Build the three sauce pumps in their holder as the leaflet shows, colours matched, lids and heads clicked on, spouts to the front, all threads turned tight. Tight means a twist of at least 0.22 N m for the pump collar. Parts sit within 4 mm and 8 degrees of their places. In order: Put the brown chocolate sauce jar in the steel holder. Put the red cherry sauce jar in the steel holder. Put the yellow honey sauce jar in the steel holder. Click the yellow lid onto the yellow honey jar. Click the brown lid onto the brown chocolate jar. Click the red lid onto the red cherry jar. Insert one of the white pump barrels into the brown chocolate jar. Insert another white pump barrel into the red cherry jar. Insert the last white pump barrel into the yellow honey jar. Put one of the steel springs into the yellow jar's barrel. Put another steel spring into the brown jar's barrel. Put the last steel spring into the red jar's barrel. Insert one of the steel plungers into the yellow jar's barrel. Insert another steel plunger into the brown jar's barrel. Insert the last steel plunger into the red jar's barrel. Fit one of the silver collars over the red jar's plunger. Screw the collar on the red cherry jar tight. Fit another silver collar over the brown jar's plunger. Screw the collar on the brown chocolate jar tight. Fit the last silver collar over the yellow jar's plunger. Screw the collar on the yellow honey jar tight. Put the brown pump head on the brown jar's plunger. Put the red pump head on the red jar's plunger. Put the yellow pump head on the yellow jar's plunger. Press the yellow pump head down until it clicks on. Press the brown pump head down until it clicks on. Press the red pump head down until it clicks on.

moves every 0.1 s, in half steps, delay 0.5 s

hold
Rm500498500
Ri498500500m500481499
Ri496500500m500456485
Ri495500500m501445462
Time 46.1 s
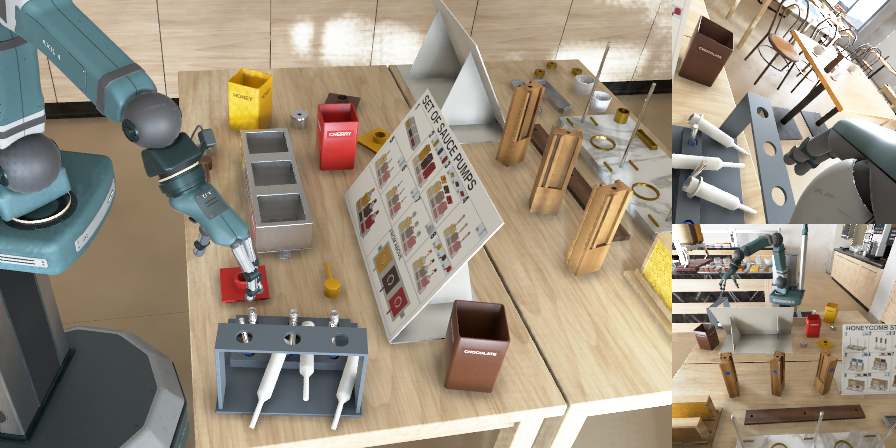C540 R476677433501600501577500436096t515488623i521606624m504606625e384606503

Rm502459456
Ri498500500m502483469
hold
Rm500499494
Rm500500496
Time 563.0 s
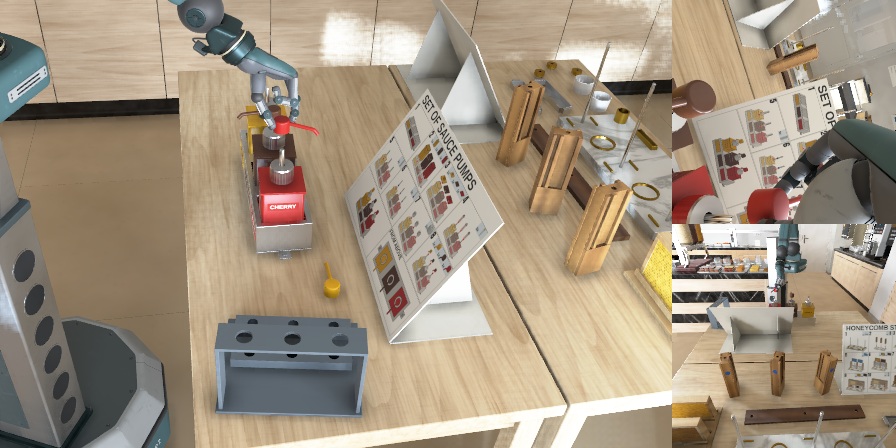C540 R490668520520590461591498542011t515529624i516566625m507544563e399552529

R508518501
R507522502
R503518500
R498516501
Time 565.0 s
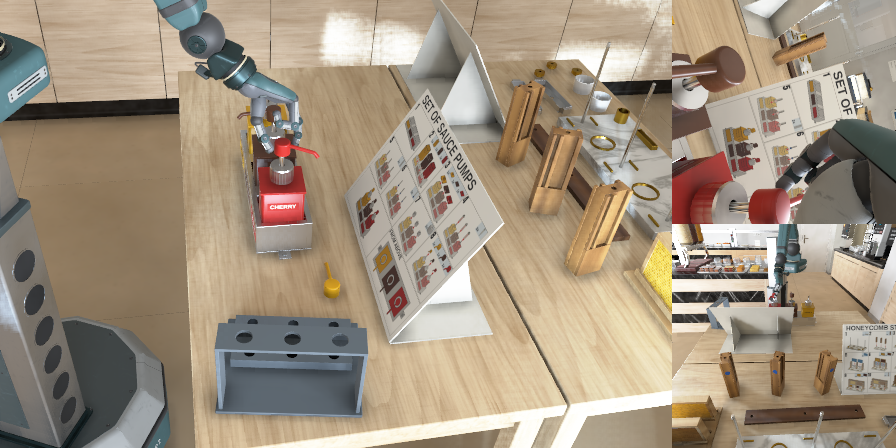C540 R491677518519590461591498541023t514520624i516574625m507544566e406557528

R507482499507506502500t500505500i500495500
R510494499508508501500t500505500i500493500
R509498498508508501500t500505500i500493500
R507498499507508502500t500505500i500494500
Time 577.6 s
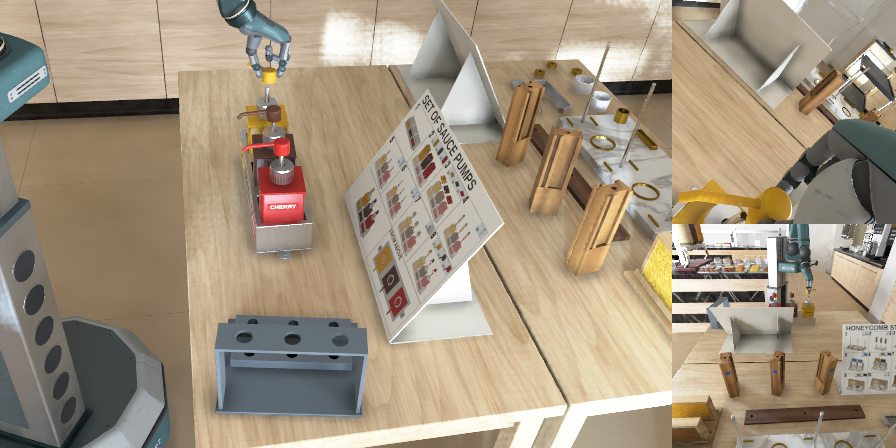C540 R480672575498600501597502525012t515528624i515566625m507544563e399553547

R502518499503504500500
R500522497503504500500
R502520499
R500518500
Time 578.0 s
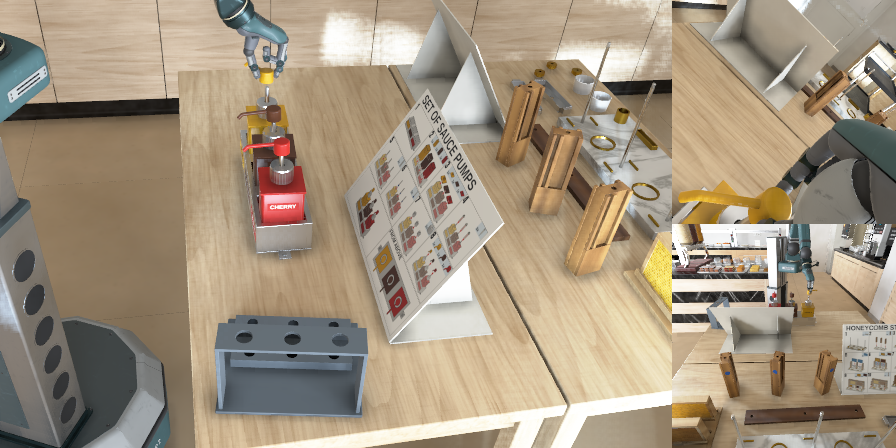C540 R479672575498600502597502525012t515528624i515566625m507544563e399553547

R500516500
hold
hold
hold
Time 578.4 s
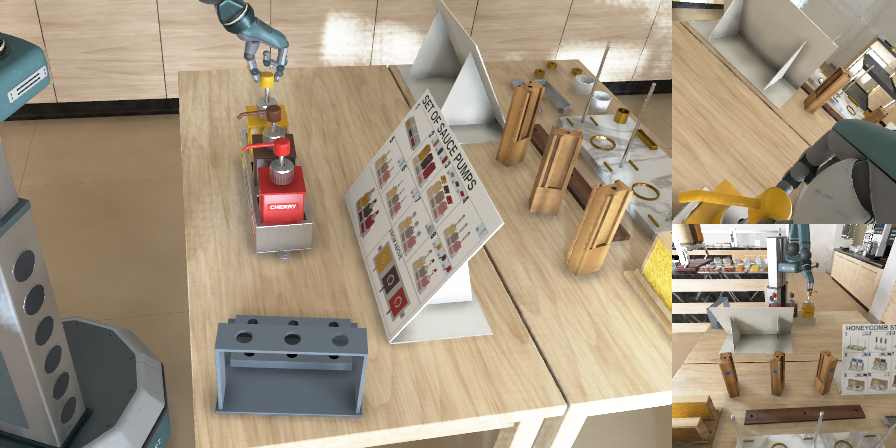C540 R480675575498600503597502524012t515528624i515566625m507544563e400554548

R499504498t501519494i503481494
R499500498t500505499i500495499
Rt500498500i500501500
Rt500497500i500503500
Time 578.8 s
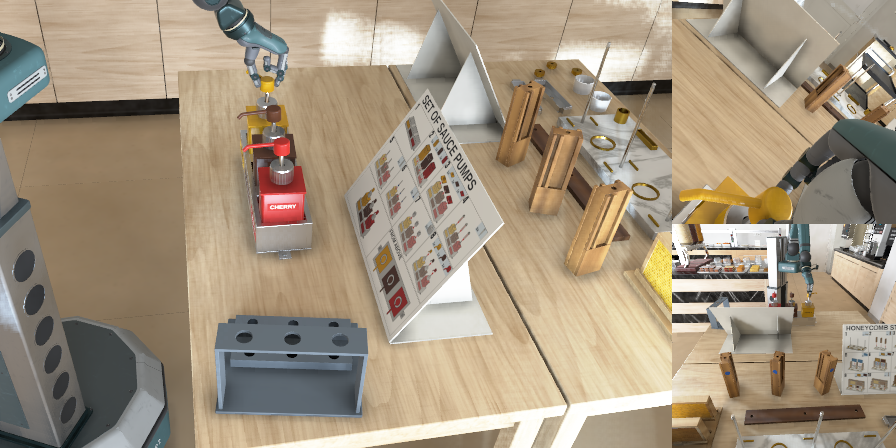C540 R480677575498600503597501523012t515528624i515566625m507544563e402555548

Rt500493500i500506500m500500501
Rt500491500i500509500m500499505
Rt500493500i500506500m500498507
Rt500497500m500499507
R500496500m500500506
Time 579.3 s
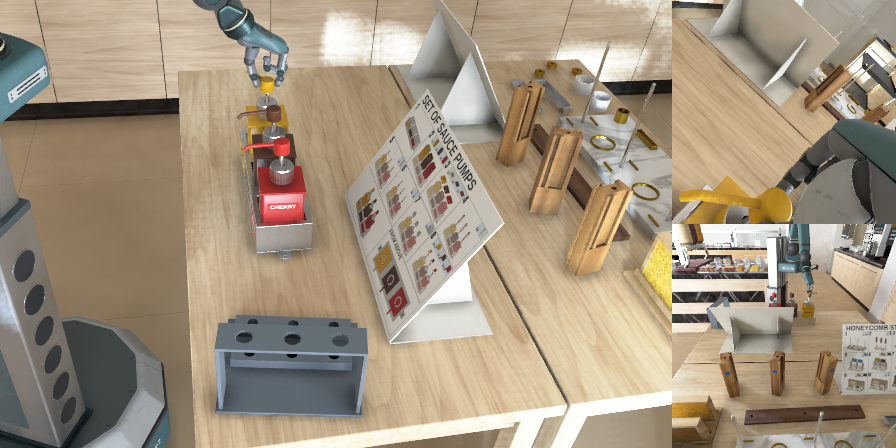C540 R480677575498600503597501523015t515526624i515567625m507544563e402555548

R498480501
R498464504500498500500
R496466514499496498500
R495478522499492498500t500505500i500496500m500501501
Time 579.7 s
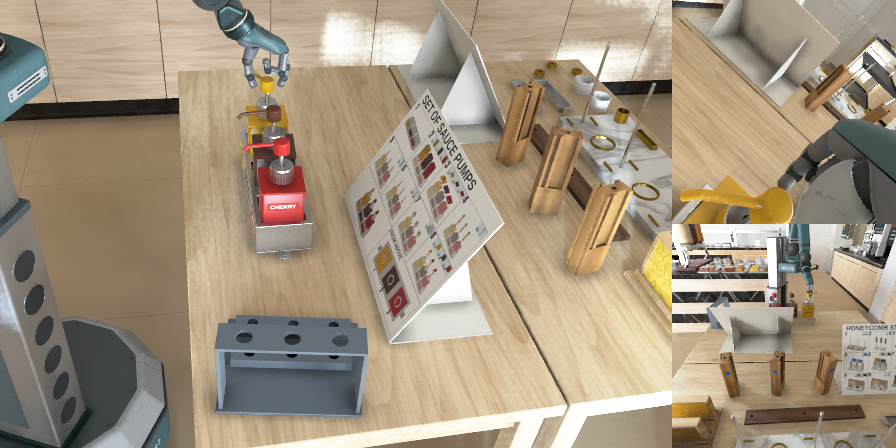C540 R480678575498600503597501523026t515518624i515576625m507543569e402555548

R493492529497490500500
R491498533497490500500i500496500
R491500533499490498500t500503500i500496500
R491500533499490498500t500503500i500496500
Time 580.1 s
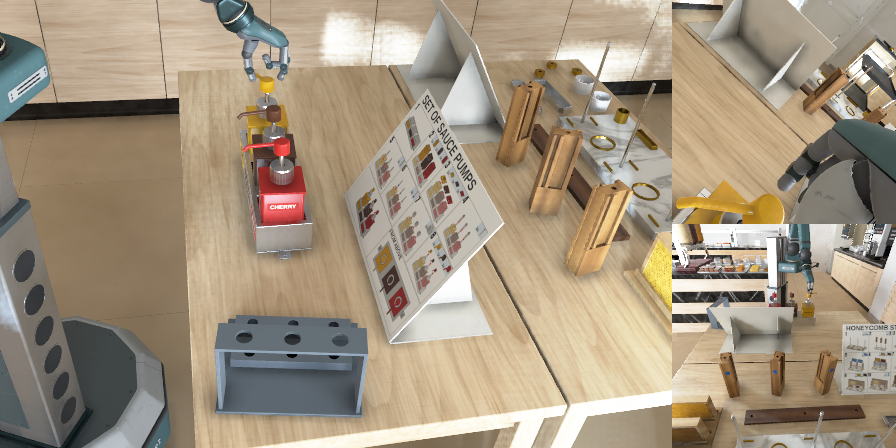C540 R480673576498600503597501524026t515518624i515576625m507543574e399553547

R491502533499490498500t500503500i500496500
R490506532499490498500t500503500i500496500
R494520524499492498500t500503500i500496500
R496534511t500503500i500496500
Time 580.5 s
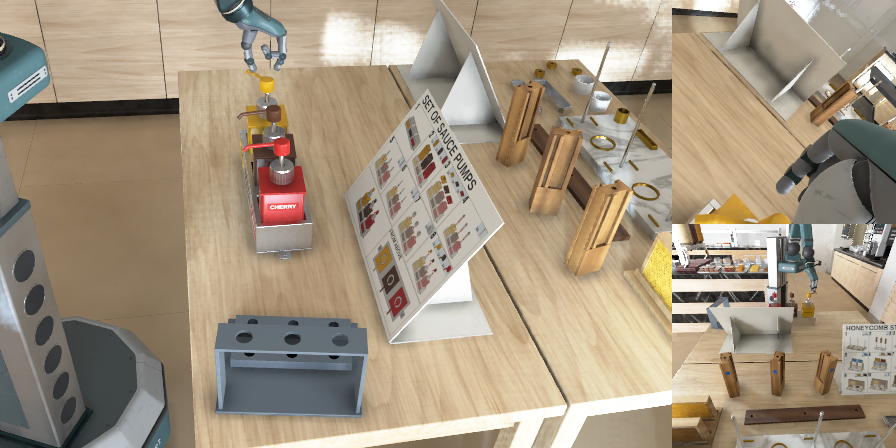C540 R478671582499600501595501531020t515522624i515572625m507544574e397552549

R493536501t500499500i500495500
R484528493i500495500
R469516479500502500500i501495500
R463506468500504500500i501495500
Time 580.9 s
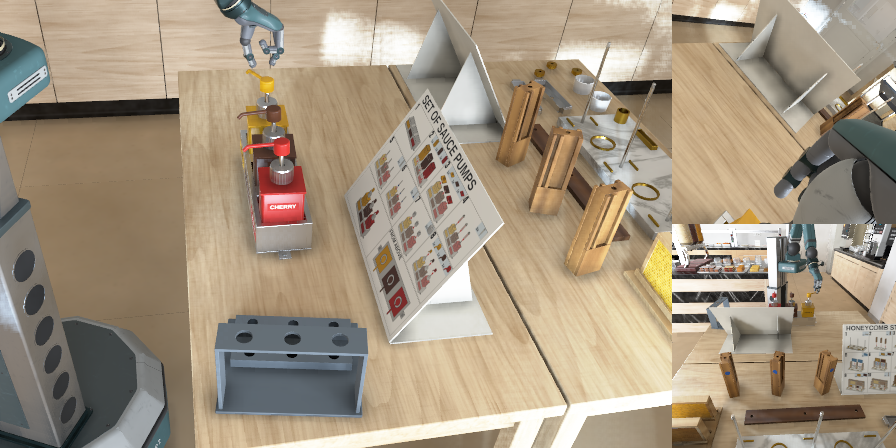C540 R476672588500600500593500537015t515526624i515567625m507544574e397553551

R469500466500504500500t500503500i500497499
R479500468500504500500t501514497i502489496m500500498
R487500472498504501500t500505500i500499500m499500500
R492500475500504500500t500503501
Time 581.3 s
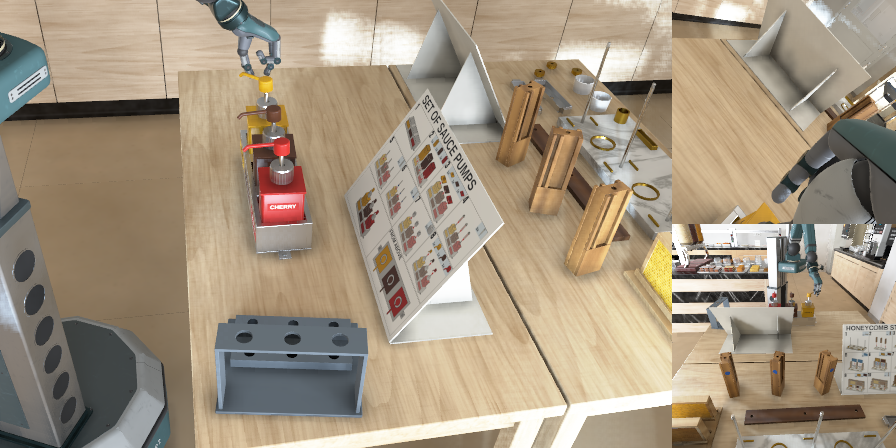C540 R474679587500600500593500538012t515526624i515561625m507544574e400555553

R493500477500506500500t499500501m500500501
R496500477t500503501
R497500484t500504500
Rt501512496i502489496m500500498
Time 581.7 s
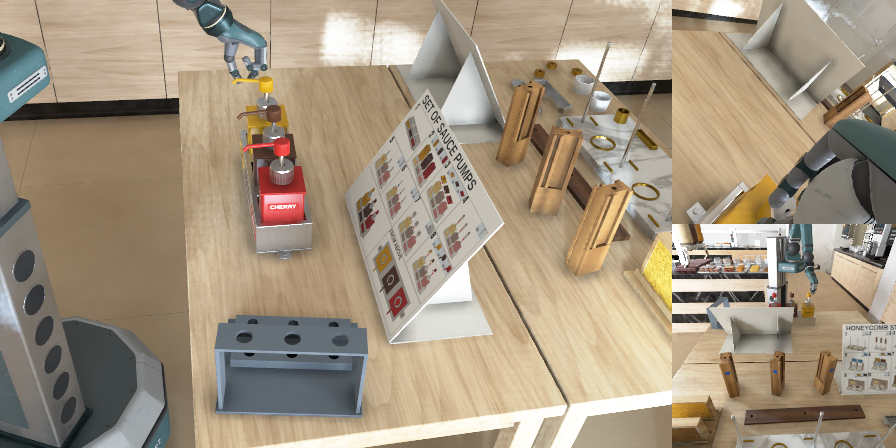C540 R468679581500600500594500535001t516533623i517553623m507544573e398553551

Rt500502499i500501500m500499500
Rt500509497i501492497m500500499
R500496500t501508498m500500497
R500482503t502517494i503484493m500500497
